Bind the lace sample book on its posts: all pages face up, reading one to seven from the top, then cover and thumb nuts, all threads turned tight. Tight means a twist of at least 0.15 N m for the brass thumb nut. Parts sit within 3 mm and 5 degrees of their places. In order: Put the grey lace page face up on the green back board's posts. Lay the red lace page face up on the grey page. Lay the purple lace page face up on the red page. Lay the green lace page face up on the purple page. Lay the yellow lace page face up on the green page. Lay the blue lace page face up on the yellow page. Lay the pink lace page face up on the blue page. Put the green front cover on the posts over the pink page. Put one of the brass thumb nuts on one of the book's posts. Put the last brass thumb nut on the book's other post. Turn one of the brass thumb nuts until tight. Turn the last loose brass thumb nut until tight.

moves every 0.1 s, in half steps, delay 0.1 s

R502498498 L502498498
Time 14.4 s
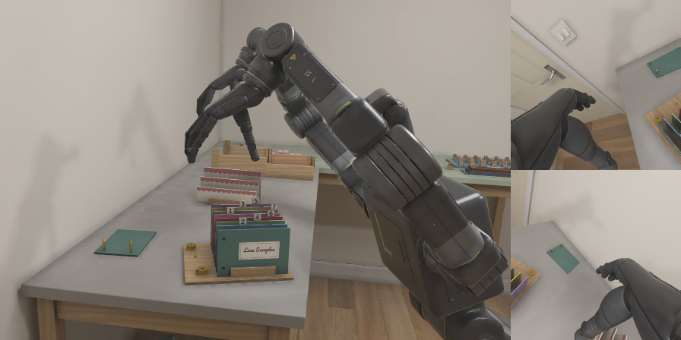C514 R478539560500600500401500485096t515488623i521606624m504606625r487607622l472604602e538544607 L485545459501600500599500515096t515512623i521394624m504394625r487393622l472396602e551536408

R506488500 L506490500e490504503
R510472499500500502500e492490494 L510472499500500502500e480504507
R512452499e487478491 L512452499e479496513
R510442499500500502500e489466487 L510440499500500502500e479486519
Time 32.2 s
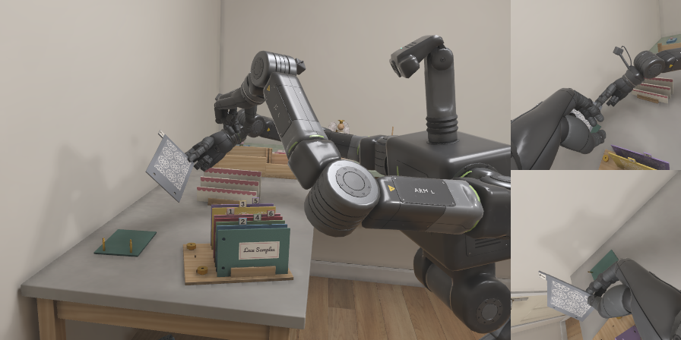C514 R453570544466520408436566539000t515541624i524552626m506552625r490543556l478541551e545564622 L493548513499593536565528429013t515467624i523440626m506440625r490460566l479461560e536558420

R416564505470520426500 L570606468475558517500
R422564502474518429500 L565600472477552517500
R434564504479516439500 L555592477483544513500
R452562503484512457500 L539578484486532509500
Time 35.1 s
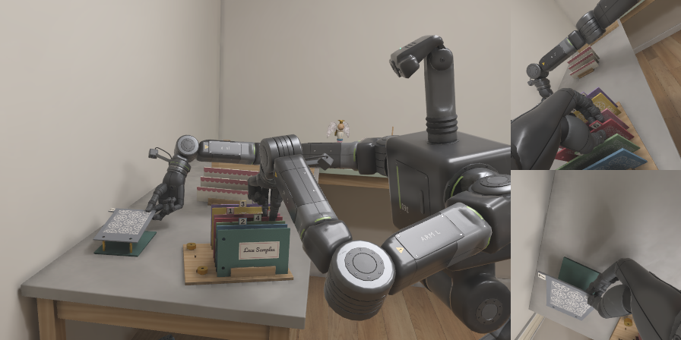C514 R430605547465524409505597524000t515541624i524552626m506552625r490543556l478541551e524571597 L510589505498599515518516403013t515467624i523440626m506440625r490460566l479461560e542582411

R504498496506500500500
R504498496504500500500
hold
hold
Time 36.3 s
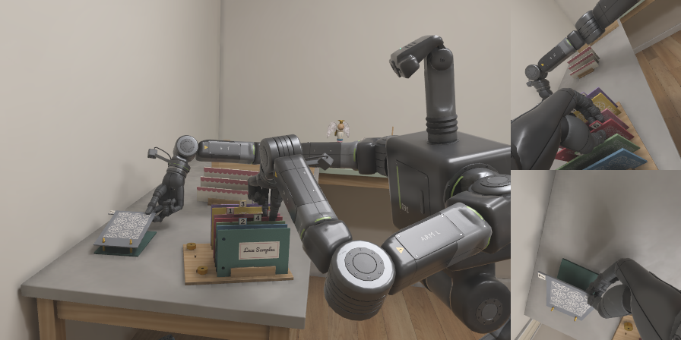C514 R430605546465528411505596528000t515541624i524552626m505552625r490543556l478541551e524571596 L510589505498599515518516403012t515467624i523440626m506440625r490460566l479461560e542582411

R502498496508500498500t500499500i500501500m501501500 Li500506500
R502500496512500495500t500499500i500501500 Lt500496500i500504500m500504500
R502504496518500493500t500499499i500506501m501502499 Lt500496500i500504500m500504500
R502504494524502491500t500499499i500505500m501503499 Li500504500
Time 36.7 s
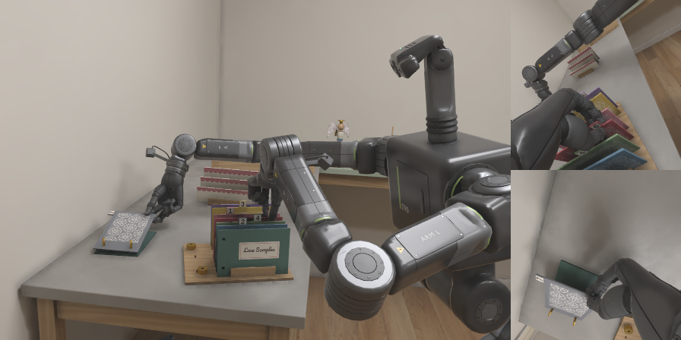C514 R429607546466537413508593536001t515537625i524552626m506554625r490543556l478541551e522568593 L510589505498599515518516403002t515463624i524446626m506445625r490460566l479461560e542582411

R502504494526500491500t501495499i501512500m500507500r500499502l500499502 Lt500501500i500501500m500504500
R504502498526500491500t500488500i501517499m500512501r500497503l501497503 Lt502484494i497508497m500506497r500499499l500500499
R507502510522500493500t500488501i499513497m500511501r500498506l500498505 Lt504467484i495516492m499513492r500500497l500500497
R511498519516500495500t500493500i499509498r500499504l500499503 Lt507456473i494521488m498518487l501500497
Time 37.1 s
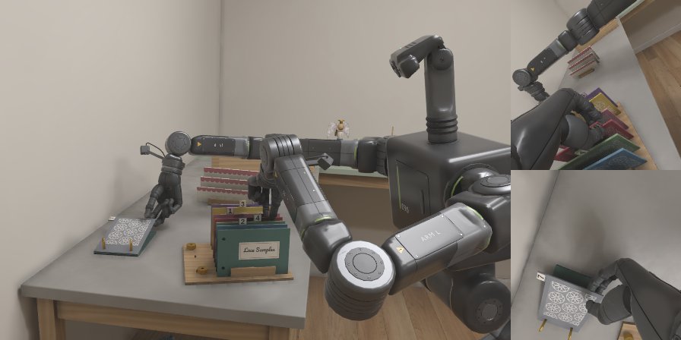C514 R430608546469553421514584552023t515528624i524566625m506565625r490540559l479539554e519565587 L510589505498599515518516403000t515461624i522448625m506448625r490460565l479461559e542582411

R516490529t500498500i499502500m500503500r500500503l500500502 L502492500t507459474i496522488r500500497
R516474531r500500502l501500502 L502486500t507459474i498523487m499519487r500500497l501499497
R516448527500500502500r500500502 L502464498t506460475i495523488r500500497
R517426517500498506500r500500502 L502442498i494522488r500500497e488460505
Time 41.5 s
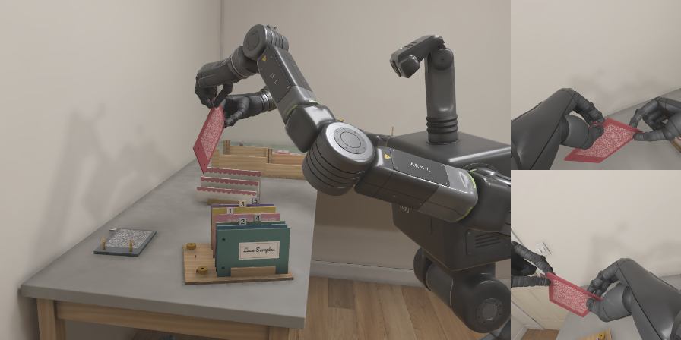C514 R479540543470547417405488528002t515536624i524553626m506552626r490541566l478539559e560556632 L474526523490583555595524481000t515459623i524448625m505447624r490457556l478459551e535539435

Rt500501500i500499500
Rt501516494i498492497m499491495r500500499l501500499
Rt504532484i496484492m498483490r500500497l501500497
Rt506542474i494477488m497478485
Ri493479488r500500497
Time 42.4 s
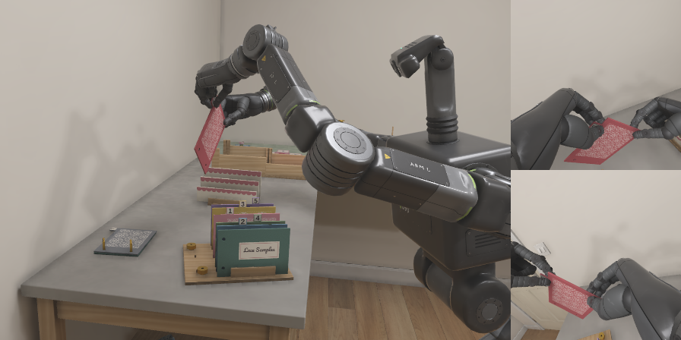C514 R479540543470547417405488528000t516539624i524551625m507550625r490540561l479540554e560556632 L474526523490583555595524481000t515459623i523447626m506447624r490457556l478459551e535539435

Lt500502500i501499500m499498500
Lt500501499i500498499m500498499
Ri493477488r499501498l500501499 Lt500502500m500497500
Lt500505500i500493499m500495500r500501504l500500502
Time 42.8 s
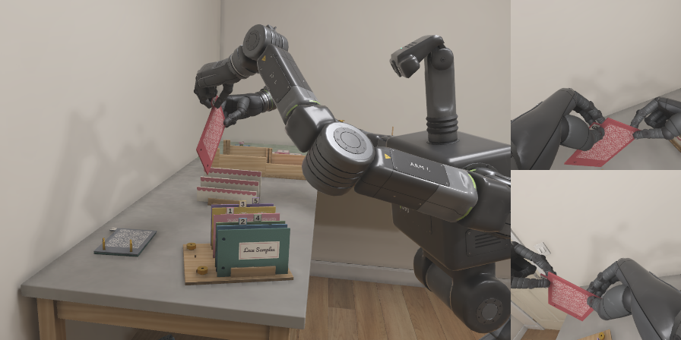C514 R479540543470547417405488528000t516539624i524551625m507550625r491540558l479540553e560556632 L474526523490583555595524481002t515463624i524445625m505445624r490457556l478459551e535539435

Lt501505501i500494500r500501503l500501503
Rr500501499l500501499 Lm501497501r500502507l501502506
Lt500501501m501498501r500501504l500501503
R502498500 L502494494
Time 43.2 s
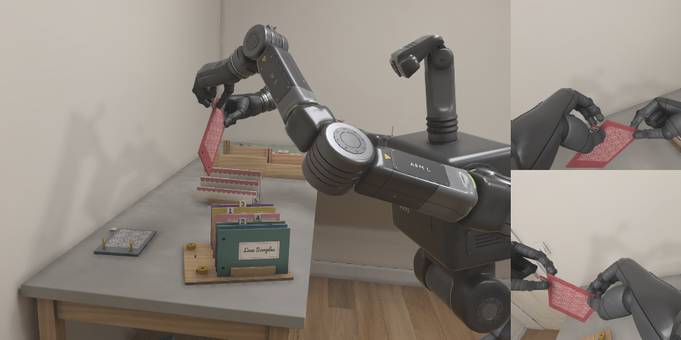C514 R479540543470547417405488528000t516539624i524551625m507550625r490542557l478541552e560556632 L474526523490583555595524481013t515467624i524439625m506440625r490459561l479460555e535539435

R502502504t506541474r500501499 L501490490t500499500r500500502l500500502
R502508508 L501484482
R503516514498500498500 L501478478r500500502
R491528517493504488500 L503484480498506502500r500500502l500500502
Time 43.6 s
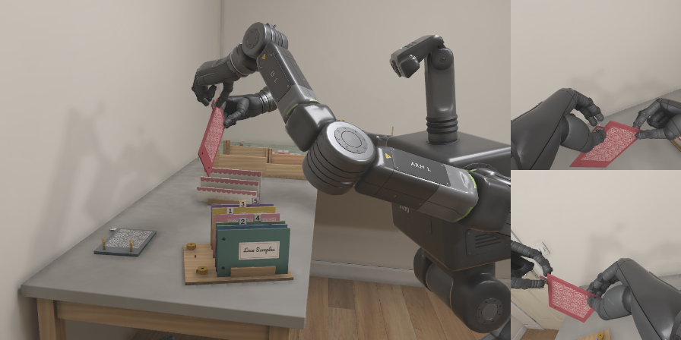C514 R479541545470547417405489528000t516539623i524551626m507550625r490542556l478541551e562557633 L474524521490583555595524481012t515467625i524439625m506440625r490459563l478460557e535538434

R473542514487512475500e496498498 L511502487494514504500
R450554507478518459500 L522534497488526509500r500500502
R432564502471524446500 L537562508483540513500r500501501
R420574498466528436500 L547586515479550515500l501501501
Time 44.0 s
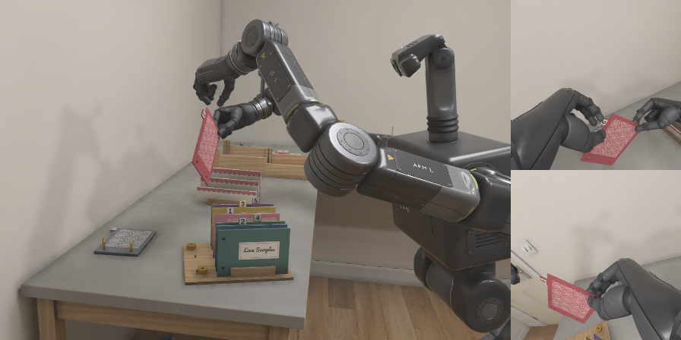C514 R471551547472543414408513537000t516539623i524551626m507550625r490542556l478541551e557557630 L477528519493586551590527467012t515467624i524439625m506439625r490459566l478460559e534543431

R414574497464532432500 L555598521475558517500
R414574497462532432500 L559604523473562520500e492558496
R416574495462532432500 L561604525473562522500e494554500
R418574497462532430500 L559604525475560519500e494552508
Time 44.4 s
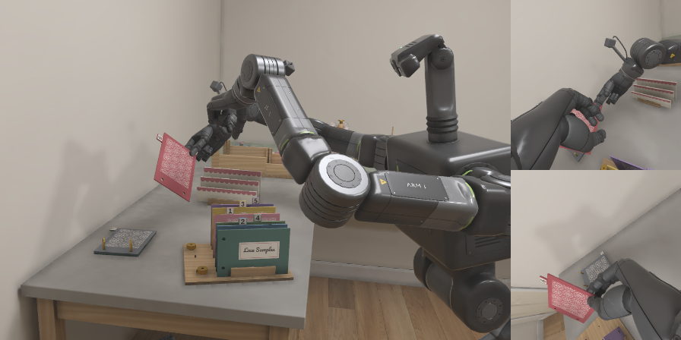C514 R453567547472534410436564544000t516539623i524551626m507550625r490542556l478541551e543559620 L488549523500593536565527429012t515467624i524439625m506439625r490460566l479461560e533556430

R416574495464530430500 L559602523475560519500
R422574496466528438500 L553596519477554517500
R434574496471526448500 L543586516481542513500
R452568499480520461500 L529572510488528509500
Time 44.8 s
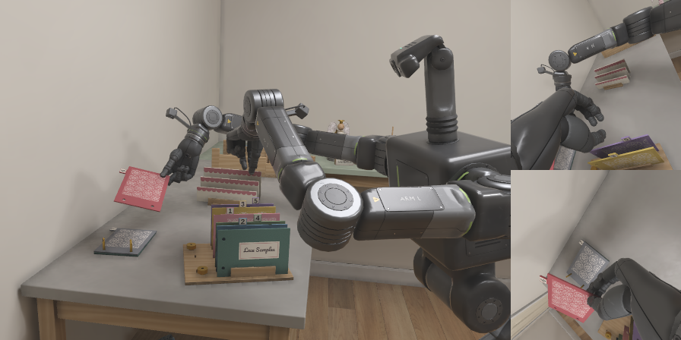C514 R436583545468525409483593532000t516539623i524551626m507550625r490542556l478541551e528563604 L499571527498598519528519406012t515467624i524439625m506439625r490460566l479461560e532566432

R472562500487512475500 L516556505494516504500
R486550501493506488500 L508540500
R496534500498504496500 L504524498
R502516500t506540475i493476487 L502512498
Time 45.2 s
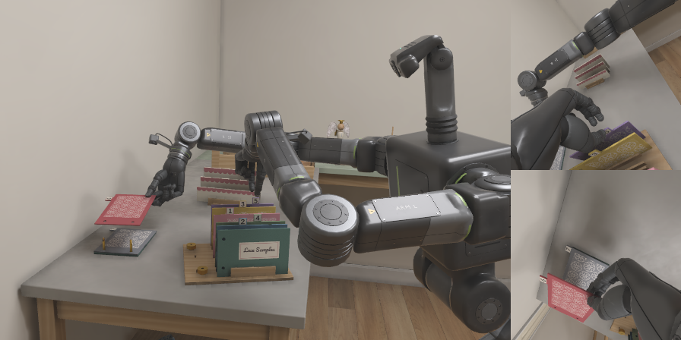C514 R430595545465523409502597524000t516539623i524551626m507550625r490542556l478541551e524567598 L502582528498599515517516403012t515467624i524439625m506439625r490460566l479461560e533571432

R504504500
hold
hold
R502508498500500502500 L502504498
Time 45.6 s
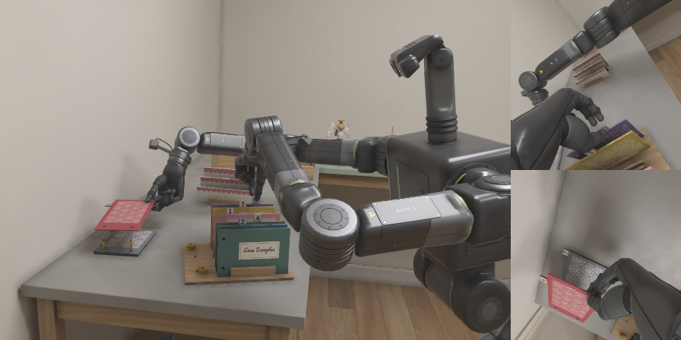C514 R430597545464523410502597524000t516539623i523551626m507550625r490542556l478541551e524567598 L502583528498599515518516403012t515467624i524439625m506439625r490460566l479461560e533572432

R502518498500502504500 L502512498
R504522500502502504500 L502520500
R504518500502502504500 L502520500
R502510500 L502518500
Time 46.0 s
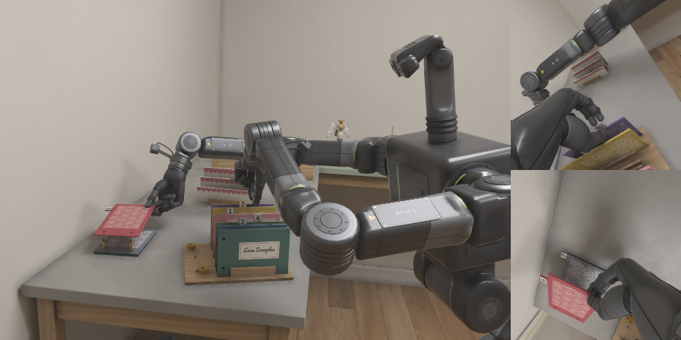C514 R430602546463523410500597525000t516539623i523551626m507550625r490542556l478541551e525570599 L502587529498599515518516403012t515467624i524439625m506439625r490460566l479461560e533574432

L502516498
hold
hold
hold
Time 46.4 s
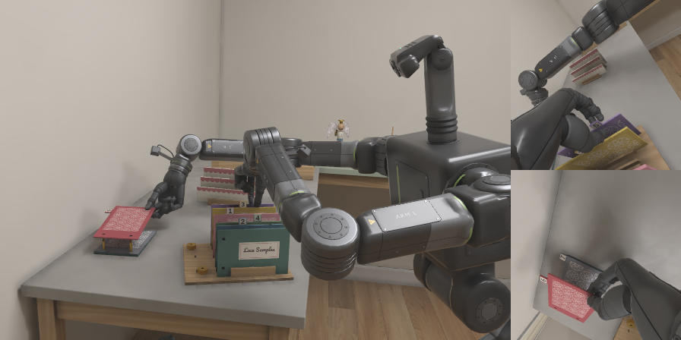C514 R429602546462523410500597525000t516539623i523551626m507550625r490542556l478541551e525570599 L502589529498599516518516403012t515467624i524439625m506439625r490460566l479461560e533576432

hold
R504502500
R504508500498502502500
R502510500500502502500
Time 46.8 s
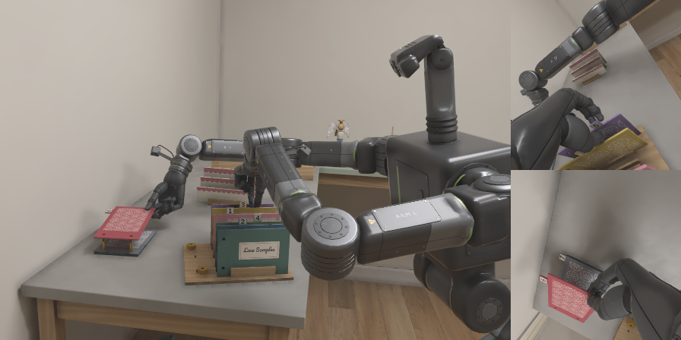C514 R430604546462523410500597525000t516539623i523551626m507550625r490542556l478541551e526571600 L501589529498599516518516403012t515467624i524439625m506439625r490460566l479461560e533575432

R502508498502500502500
R502506496506500500500
R502504496508500500500i493476486m497480487
R502500496506500500500
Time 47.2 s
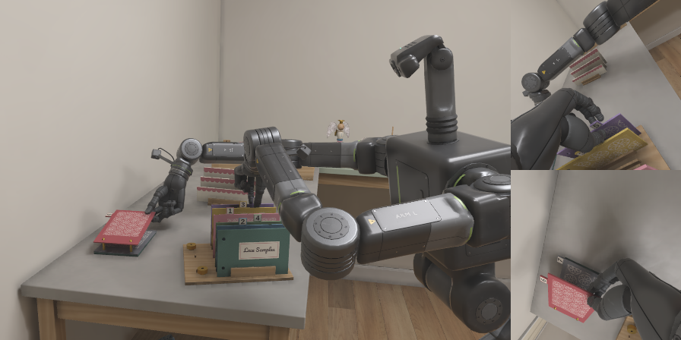C514 R429606546462526411499596528000t516539623i524551626m507550625r490542556l478541551e526571599 L501589529498599515518516403012t515467624i524439625m506439625r490460566l479461560e533575432

R504498498504500500500
hold
R502496498502500500500
hold
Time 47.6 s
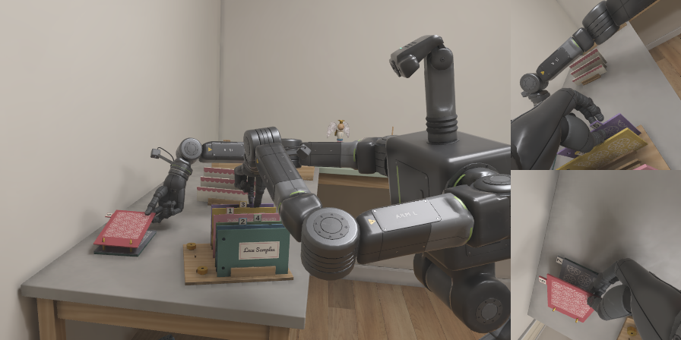C514 R429606545462528412500595530000t516539623i524551625m507550625r490542556l478541551e525570599 L502589529498599515518516403012t515467624i524439625m506439625r490460566l479461560e533575432

hold
hold
R504496498502500500500t502522490i496488494m498489494 Lt500495500i500504500m500505500
R504496498504500500500t501500500i500499500m500499500
R502498496508500498500t500499500i500501500m501501500 Lt500495500i500505500m500506500
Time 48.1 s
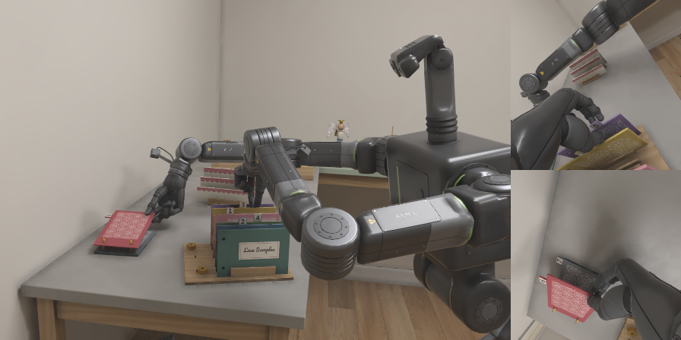C514 R429606545462529412500595531000t515539624i523551625m504550625r490542556l478541551e525570599 L501589529498599515518516403009t515465625i524441625m506442626r490460566l479461560e533575432

R502500496512500495500t501499500i501501500m503502500 Lt500495500i500505500m500506500
R500500494518500493500t500499499i500502499m501502499 Lt500495500i500505500m500505500
R500498494522500491500t500498499i500502499m500503499 Lt500500499i500505500m500501500
R502498496523500489500t500492500i500512500m500511500r500500503l500500502 Lt501490496i499504498m499505497l500500499
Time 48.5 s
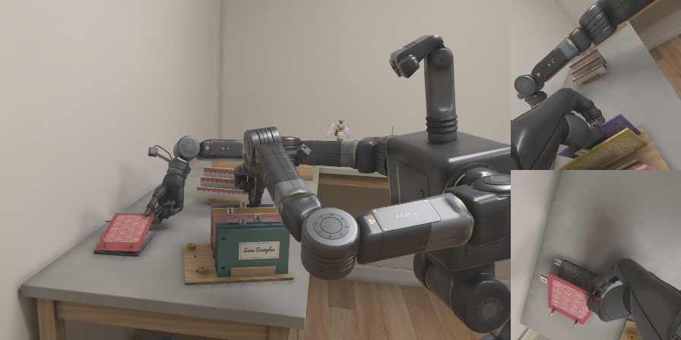C514 R429607545463538415503592540002t515536624i524554625m506553625r490542556l478541551e522567594 L502589529498599516518516403000t515461625i524446626m507446627r490460566l479461560e533575432

R504498500525500489500t500487501i500515500m500515501r500499504l500499503 Lt503472487i497511494m499513492r500499498l500500498
R506500508522500491500t500491501i500512500r500498507l501498506 Lt506458476i495517490m498520487r500500497l501500497
R511496517516500493500m500506500 Lt507456472i495520489m497522486
R516488527r500500504l500500503 L504494500t506457473r500500497l501499497
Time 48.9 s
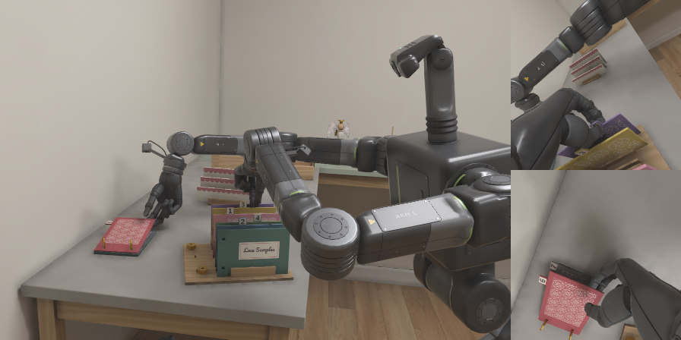C514 R430608546467554423510584554027t515525624i524568625m506567626r490541561l479540555e520563590 L501589528498599515518516403000t516459624i524447625m508447625r491460564l479461558e533575432

R518476529r500500502l500500502e509482524 L504486500t506458473r500500497
R517454525502500502500r500500502l500500502 L502464500i496521489l500500498e494474504
R517430517502498506500 L502440498m497522485r500500497l500500498
R527410509503492516500r500500502 L502412498500500502500
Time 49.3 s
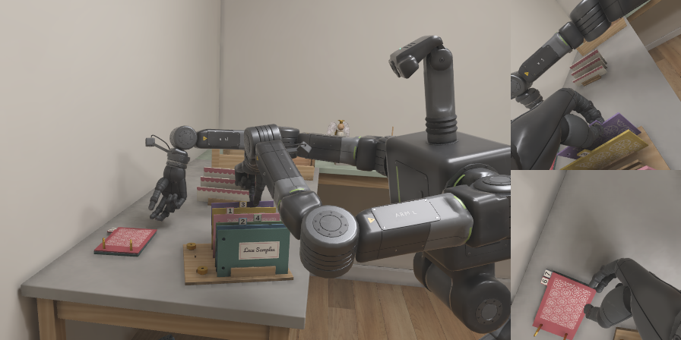C514 R432602552467556424510582556028t515525624i524568625m506568625r490541565l479540559e523558596 L501585529498599515518515403000t515458624i522447625m507447625r491460561l479461555e533571432

R538402506506486528500 L504394498r499500497l500499498
R554404503508478542500 L500390498500496500500
R568412500509472552500 L496394496502492498500
R580416498511468561500 L481402489510480493500r500499499l500499498
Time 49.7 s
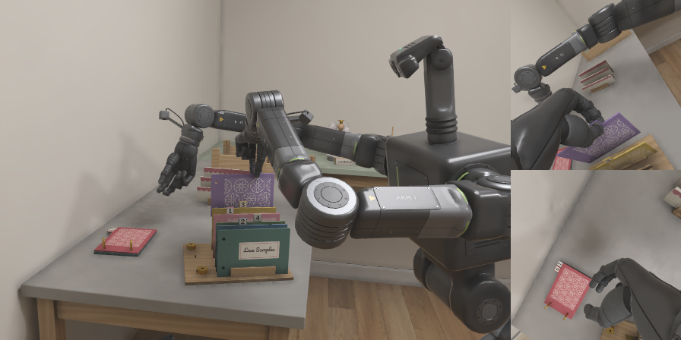C514 R441583553463551422484579559028t515525624i524568625m506568625r490541566l479540559e535554612 L501564529497599515519516403000t515458624i522447625m507447625r490460558l479460553e531558436

R586412495514464567500 L467410484517464487500e506454494
R590410495514462571500 L449420477525446481500
R592410495514462571500 L438428471529432478500r500499499l500499499
R592412497514462571500 L432436470533426476500
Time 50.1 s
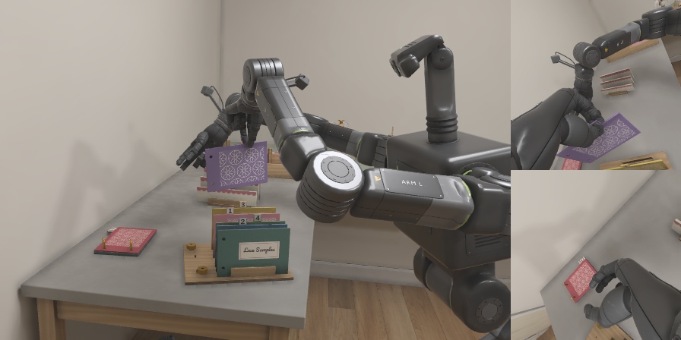C514 R458564553461540417436553556028t515525624i524568625m506568625r490541566l479540559e554555628 L493546526501596528548524416000t515458624i522447625m507447625r490459557l478459551e533550433

R588412497514462571500 L432438472535426476500
R582418497512464565500 L436442474533428476500t507459474r500498499
R574426498511468559500 L445448477529434478500
R556442497509476546500 L457458480521450485500
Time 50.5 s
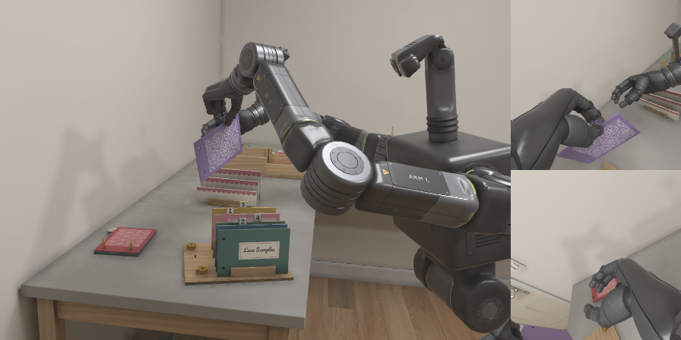C514 R476547553466530411408510538028t515525624i524568625m506568625r490541566l479540559e571558636 L479534521497587549587527458000t515458624i522447625m507447625r490458556l478458550e534544431

R538460498506484530500 L473472485515466489500e504476504
R520480497501490516500 L486484493508482496500
R508492498
R502498498 L502496498500498500500
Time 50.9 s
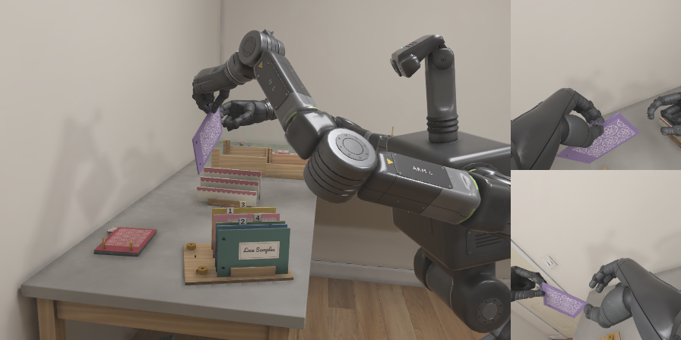C514 R482540553470526408405490528028t515525624i524568625m506568625r490541566l479540559e576559638 L473529519491582556595524480000t515458624i522447625m507447625r490457556l478458550e535541432

hold
hold
hold
R495502488500498500500t500501500i500499500m500498500
